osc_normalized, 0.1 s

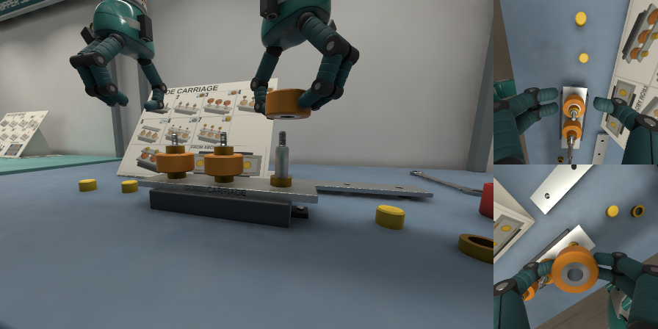R 427 38 137, 0 -1 -100, -61 -79 1, 50, tips 0 -36 134, 12 30 130, -12 32 131. L 425 291 152, 1 0 -100, 100 1 1, 46, tips 0 32 129, 12 -31 131, -12 -31 131. Base. Camera 182 26 103, 95 27 -14, 27 -96 0

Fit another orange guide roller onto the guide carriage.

[-0.006, 0.011, -0.009, -0.001, -0.001, -0.005, 0.44, 0.000, 0.000, 0.000, 0.000, 0.000, 0.000, 0.000, 0.000, 0.000, 0.000, 0.000, 0.000, 0.000, 0.000, 0.000, 0.27, 0.000, 0.000, 0.000, 0.000, 0.000, 0.000, 0.000, 0.000, 0.000, 0.000, 0.000, 0.000]
